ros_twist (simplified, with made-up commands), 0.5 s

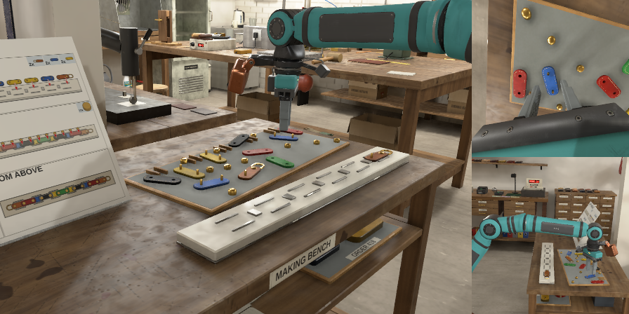R 849 -359 51, 0 0 -100, -22 98 0, 40. Camera 512 704 333, 38 -87 -32, -91 -41 2

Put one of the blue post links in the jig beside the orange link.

twist: {linear: {x: 0.000, y: 0.002, z: -0.034}, angular: {x: 0.00, y: 0.00, z: 0.00}}
gripper: {position: 0.040}
